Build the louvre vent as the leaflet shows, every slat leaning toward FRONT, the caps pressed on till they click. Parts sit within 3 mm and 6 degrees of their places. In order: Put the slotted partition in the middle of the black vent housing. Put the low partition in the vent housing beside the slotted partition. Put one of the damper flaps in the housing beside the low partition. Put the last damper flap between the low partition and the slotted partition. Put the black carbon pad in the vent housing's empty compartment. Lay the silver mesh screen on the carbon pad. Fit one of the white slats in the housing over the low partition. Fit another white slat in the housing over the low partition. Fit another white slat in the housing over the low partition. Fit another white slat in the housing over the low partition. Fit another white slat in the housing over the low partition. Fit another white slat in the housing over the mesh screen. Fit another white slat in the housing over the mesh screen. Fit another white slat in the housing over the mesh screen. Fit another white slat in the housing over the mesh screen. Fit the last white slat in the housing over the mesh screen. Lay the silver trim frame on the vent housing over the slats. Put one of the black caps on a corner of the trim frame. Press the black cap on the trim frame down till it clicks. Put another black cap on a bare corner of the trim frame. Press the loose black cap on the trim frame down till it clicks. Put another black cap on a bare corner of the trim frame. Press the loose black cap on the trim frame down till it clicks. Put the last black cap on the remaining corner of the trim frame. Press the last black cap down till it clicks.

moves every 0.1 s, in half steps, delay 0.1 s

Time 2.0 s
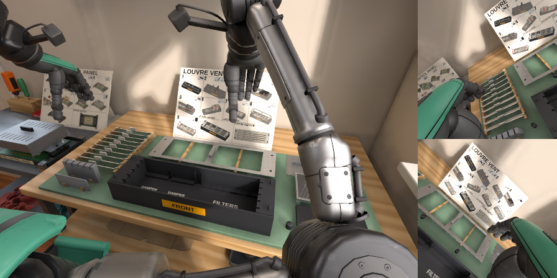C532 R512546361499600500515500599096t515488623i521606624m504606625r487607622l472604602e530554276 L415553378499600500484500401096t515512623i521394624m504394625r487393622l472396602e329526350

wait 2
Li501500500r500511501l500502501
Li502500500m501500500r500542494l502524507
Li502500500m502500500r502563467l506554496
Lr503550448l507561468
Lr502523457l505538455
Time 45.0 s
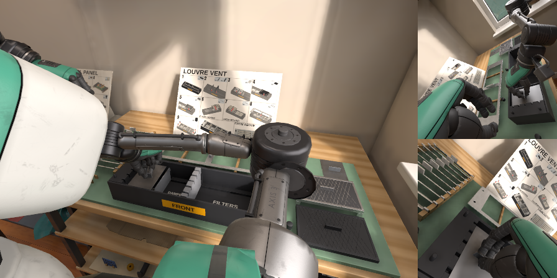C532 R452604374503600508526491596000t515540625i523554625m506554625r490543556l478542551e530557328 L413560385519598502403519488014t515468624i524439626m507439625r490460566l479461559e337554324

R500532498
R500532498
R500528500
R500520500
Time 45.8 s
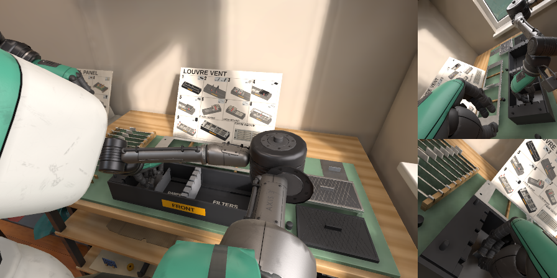C532 R452613374503600508526491596000t515540625i523554625m506554626r490543556l478542551e529561329 L413560385519598502403519488014t515468624i524439626m507439625r490460566l479461559e337553324

Rt501510497i499495499m500495498
Rt500503499i500498499m500498499
Rt500499500i500501500m500501500
Rt500499500m500501500
Rt500498500i500502500m500502500
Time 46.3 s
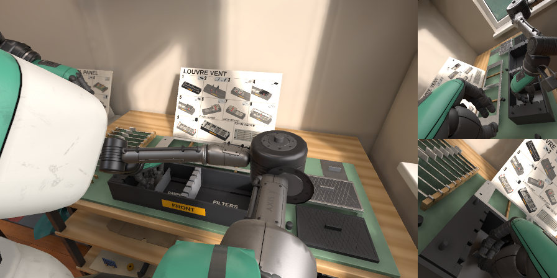C532 R452613374503600508526491596003t515538625i523556625m506555626r490543556l478542551e529561328 L413560385519598502403519488014t515468624i524439626m507439625r490460566l479461559e337553324

Rt500498500i500503500m500503500
Rt500493500i500506500m500506500r500499501l500499501
Rt500493499r500497503l500498504
Rt500493499i500502500r500498506l500499503
Rt500495499l501499505
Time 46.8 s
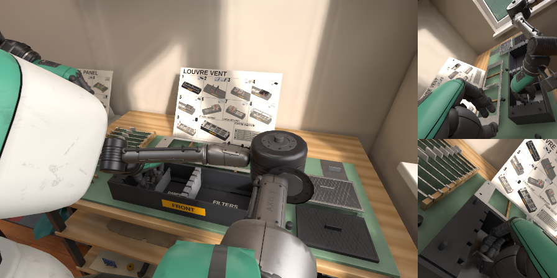C532 R452613374503600508526491596012t515534624i523561625m506560626r490541557l478540553e529561328 L413560385519598502403519488014t515468624i524439626m507439625r490460566l479461559e337553324

R500498500t500499500r500500503
R500484500t500502500r500500502l501499504
R500466500r500500502l500500502
R500444500r500500502l500500502
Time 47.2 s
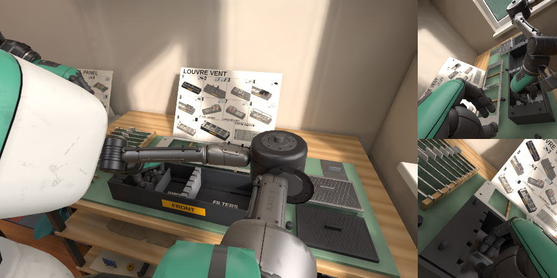C532 R452612374503600508526491596016t515530624i523561625m506561626r490540563l479539558e530561328 L413560385519598502403519488014t515468624i524439626m507439625r490460566l479461559e337553324

R504426501r500500502
R527418504500500498500i500501500r500500502e519460489
R552422507499502496500e539458478
R582448510
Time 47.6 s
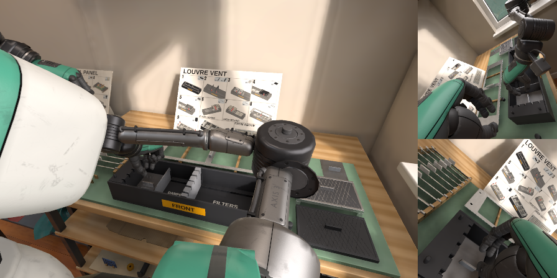C532 R454598374503600508526491596014t515532624i523561625m506562626r490540565l479539560e531555327 L413560385519598502403519488014t515468624i524439626m507439625r490460566l479461559e337554324

R603476513500500498500
R613498514499500496500
R613500516
R611500514499502496500e574506437
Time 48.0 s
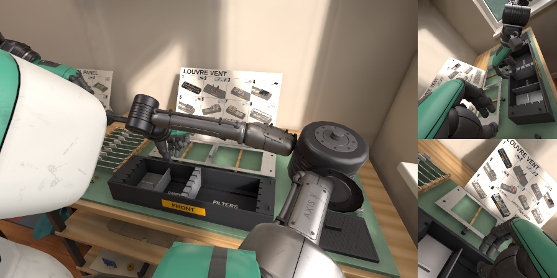C532 R475591377505600508526491596015t515532624i523562625m506562626r490540566l479539560e547553318 L413560385519598502403519488014t515468624i524439626m507439625r490460566l479461559e337553324

R611500514e565502434
R611498514
R613498514499502496500
R613500514
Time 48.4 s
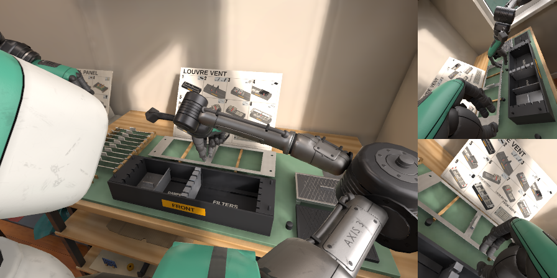C532 R499591380506600507527491596015t515532624i523562625m506562626r490540566l479539560e561555304 L413560385519598502403519488014t515468624i524439626m507439625r490460566l479461559e337554324

R613500514499500496500
R613500514e530502441
R611500514499502496500
R612498516
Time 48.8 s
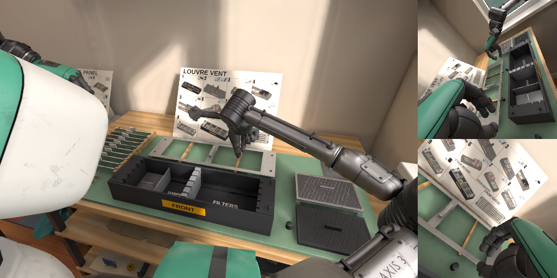C532 R523591383509599506527492596015t515532624i523562625m506562626r490540566l479539560e569557291 L413560385519598502403519488014t515468624i524439626m507439625r490460566l479461559e337554324

R611500514500502498500 L500500500
R613500514499502496500
R613500514
R613500514
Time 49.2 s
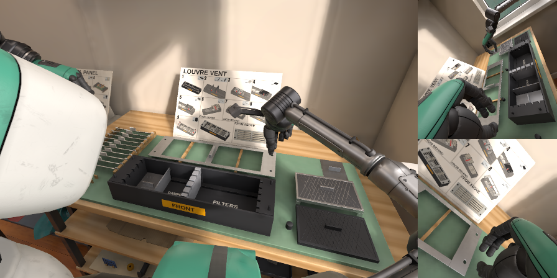C532 R547591386510599506528492596015t515532624i523562625m506562626r490540566l479539560e572558282 L413560385519598502403519488014t515468624i524439626m507439625r490460566l479461559e337553324

R613500514499500496500
R612498516
R612498516499502496500e499496504
R611500514e498494510
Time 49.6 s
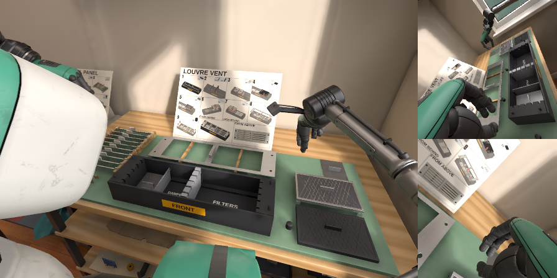C532 R572591390512599505527492596015t515532624i523562625m506562626r490540566l479539560e573560280 L413560385519598502403519488014t515468624i524439626m507439625r490460566l479461559e337553324

R609504514501502496500e496498515
R601522511
R584538510
R552556507499500496500
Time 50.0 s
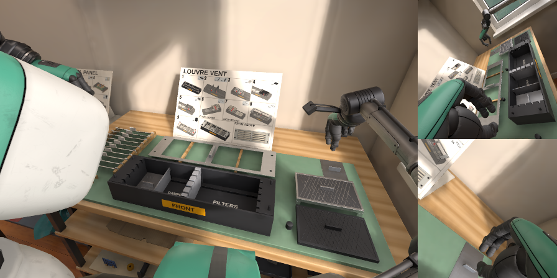C532 R595593393513599504528492596015t515532624i523562625m506562626r490540566l479539560e572559283 L413560385519598502403519488014t515468624i524439626m507439625r490460566l479461559e337554324

R523564503
R504556501
R498542500
R498522500
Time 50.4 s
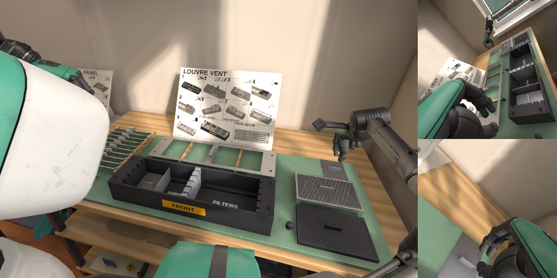C532 R602605394515599504528492596015t515532624i523562625m506562626r490540566l479539560e571563285 L413560385519598502403519488014t515468624i524439626m507439625r490460566l479461559e337554324

hold
hold
hold
R498512500500502500500
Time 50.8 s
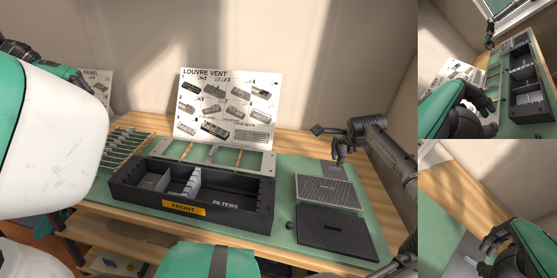C532 R602608394515599504528492596015t515532624i523562625m506562626r490540566l479539560e571563285 L413560385519598502403519488014t515468624i524439626m507439625r490460566l479461559e337554324

R498524502
R498530502
R500528500
R500520498
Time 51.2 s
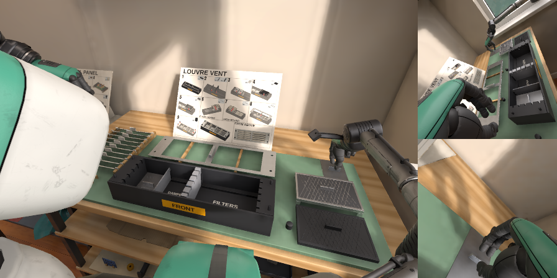C532 R602613394515599504529492595015t515532624i523562625m506562626r490540566l479539560e571565285 L413560385519598502403519488014t515468624i524439626m507439625r490460566l479461559e337554324

R500514498
hold
hold
hold
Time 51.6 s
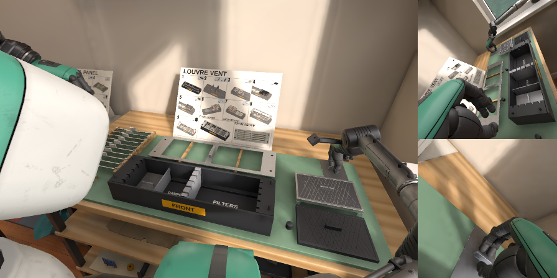C532 R602616394515599504529492595015t515532624i523562625m506562626r490540566l479539560e571566285 L413560385519598502403519488014t515468624i524439626m507439625r490460566l479461559e337554324

Rt500503500i500496500m500494499
hold
Rt500503501i500495500m500494500
Rt500503501i500495500m500495500
Rt500503500i500495500m500495500
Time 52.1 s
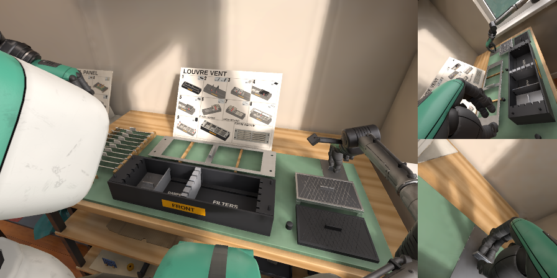C532 R602616394515599504529492595006t515535624i524557625m506555625r490540566l479539560e571566285 L413560385519598502403519488014t515468624i524439626m507439625r490460566l479461559e337554324

Rt500505500i500495500
Rt500502499i500499499m500499499
Rt500507498i499498499m500497498r500500499l500500499
Rt501511496i499497498m500495497r500500497l500500497
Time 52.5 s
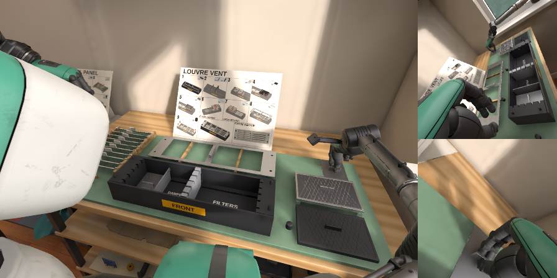C532 R602616394515599504529492595002t515537625i524553625m506553626r490540566l479539560e571565285 L413560385519598502403519488014t515468624i524439626m507439625r490460566l479461559e337554324

Rt501513495i499495498m499494497l501500497
Rt501512496m499494497r500500497
Ri499494498m499493497r500500497l501501498
R500488500l501500498
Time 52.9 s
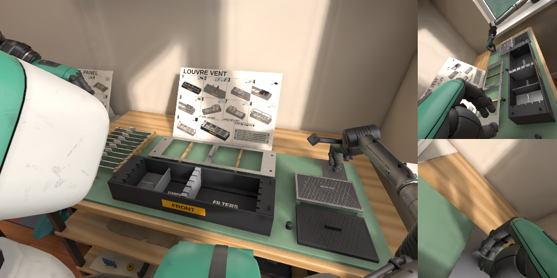C532 R602616394515599504529492595000t515539624i524553625m506553625r490540562l479539557e571566285 L413560385519598502403519488014t515468624i524439626m507439625r490460566l479461559e337554324

R500476500r500500497l500500498
R500458500t501512496m500494497l500500498
R500440498r500501497l500500498e500478500
R492422499
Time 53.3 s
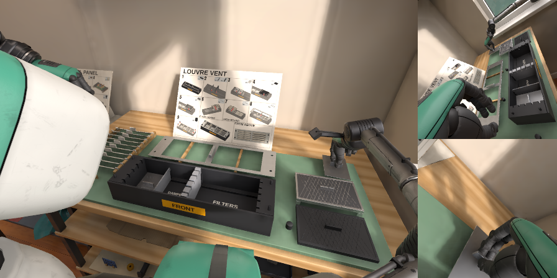C532 R602610394515599504529492595000t515538624i524553625m506552625r490540559l479540554e571564285 L413560385519598502403519488014t515468624i524439626m507439625r490460566l479461559e337554324

R477410495l500501498
R452424491
R421450483r499501499
R398478479
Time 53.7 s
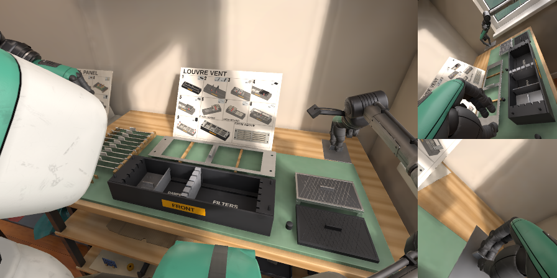C532 R595593393515599504529491595000t515538624i524553625m506552625r490541557l479541552e572560283 L413560385519598502403519488014t515468624i524439626m507439625r490460566l479461559e337553324

R390490478500500500500r500501499l500501499
R390496478
R390500478e501494496
R390502478r499501499e500492500
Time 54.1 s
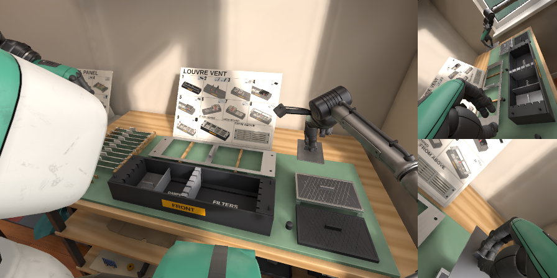C532 R572591388516599505529491595000t515538624i524553625m506552625r490542556l478542551e573560278 L413560385519598502403519488014t515468624i524439626m507439625r490460566l479461559e337553324

R388500478
R388500478
R390500478
R390500478500498500500
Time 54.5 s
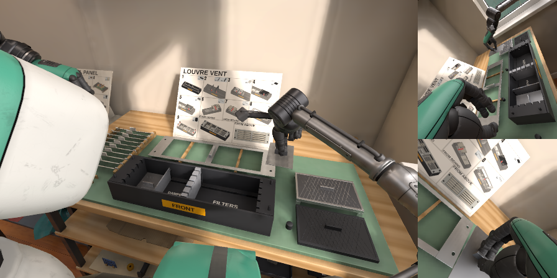C532 R548591383516599505529491595000t515538624i524553625m506552625r489542556l478542551e573558280 L413560385519598502403519488014t515468624i524439626m507439625r490460566l479461559e337554324

R390500478e485488539
R388500478
R390498478
R390500478
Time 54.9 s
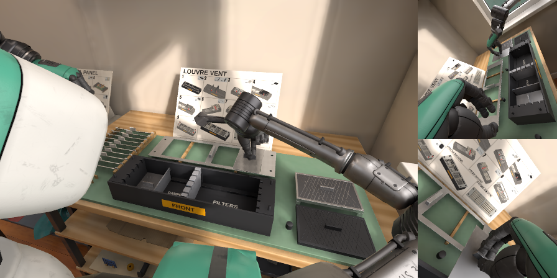C532 R524591378517598505529490595000t515538624i524553625m506552625r489543556l478542551e570557288 L413560385519598502403519488014t515468624i524439626m507439625r490460566l479461559e337553324

R390500478
R390500478e454482570
R392498478
R394498479
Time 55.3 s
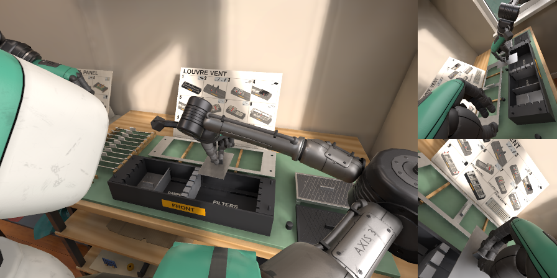C532 R501591373517598505529490595000t515538624i524553625m506552625r489543556l478542551e562555302 L413560385519598502403519488014t515468624i524439626m507439625r490460566l479461559e337554324

R398498479
R408502481e439488555
R423504483
R442510488
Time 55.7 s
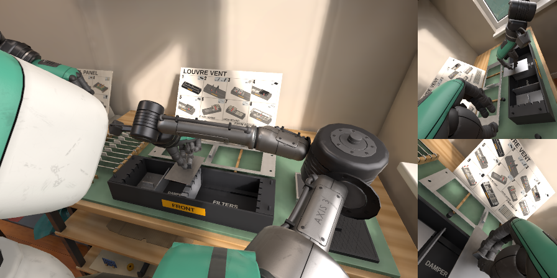C532 R480592369518598505529490595000t515538624i524553625m506552625r489543556l478542551e549552316 L413560385519598502403519488014t515468624i524439626m507439625r490460566l479461559e337554324

R465520493
R485518496
R498510498
R500502498
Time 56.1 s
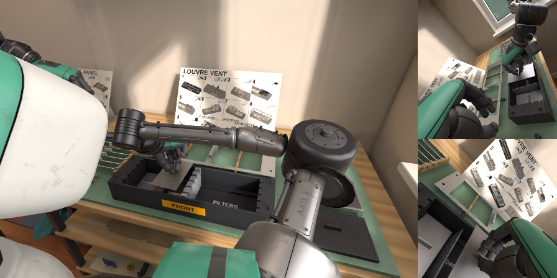C532 R473595368518598505529490595000t515538624i524553625m506552625r489543556l478542551e542553321 L413560385519598502403519488014t515468624i524439626m507439625r490460566l479461559e337554324

hold
hold
R500504502498494500500
R502508502496490501500
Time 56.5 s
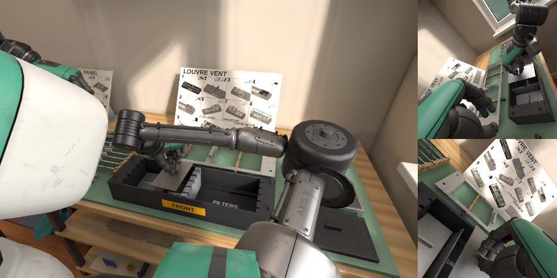C532 R473595368518598505528490595000t515538624i524553625m506552625r489543556l478542551e542553321 L413560385519598502403519488014t515468624i524439626m507439625r490460566l479461559e337554324

R502510500
R500512500
R500516500
R500518500
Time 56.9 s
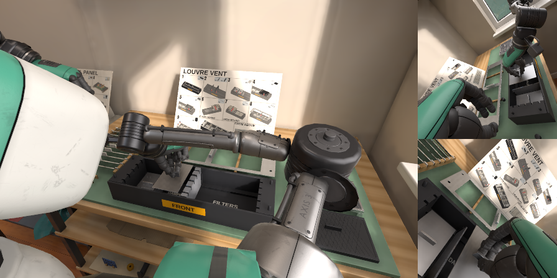C532 R473598368517598504524492597000t515538624i524553625m506552625r489543556l478542551e543554321 L413560385519598502403519488014t515468624i524439626m507439625r490460566l479461559e337554324

R500520498
R500518498
R500510500
R500504500
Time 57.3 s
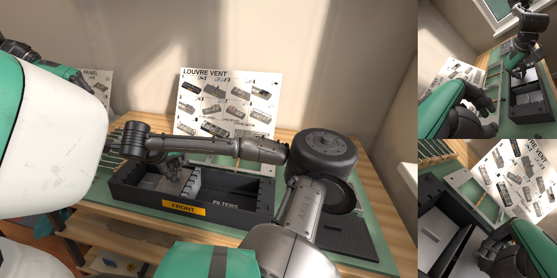C532 R473602368517598504524492597000t515538624i524553625m506552625r489543556l478542551e543556321 L413560385519598502403519488014t515468624i524439626m507439625r490460566l479461559e337554324

hold
hold
R500504500
R500512500
